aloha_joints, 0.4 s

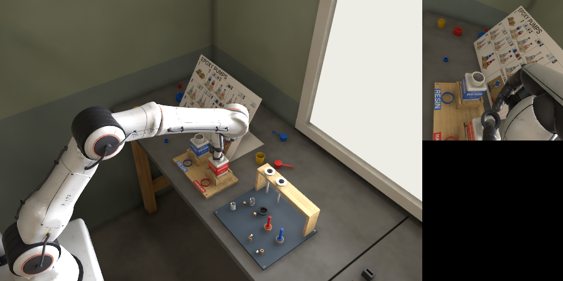R joints -6 35 80 24 65 -93, 695 207 983, -12 5 -99, 47 89 -1, 16, tips 24 40 155, 25 91 156, 9 64 90, -15 60 80, -31 59 73. Torso joints 525. Base. Camera 241 -658 1942, 33 65 -68, 89 -46 -1
[-0.103, 0.616, 1.399, 0.425, 1.142, -1.630, 0.12, 0.024, 0.040, 0.155, 0.025, 0.091, 0.156, 0.009, 0.064, 0.090, -0.015, 0.060, 0.080, -0.031, 0.059, 0.073, 0.525, 0.000, 0.000, 0.000]

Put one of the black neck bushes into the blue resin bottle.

[-0.265, 0.639, 1.378, 0.479, 0.969, -1.337, 0.00, 0.025, 0.046, 0.152, 0.026, 0.085, 0.154, 0.009, 0.064, 0.090, -0.015, 0.061, 0.080, -0.030, 0.059, 0.073, 0.525, 0.000, 0.000, 0.000]
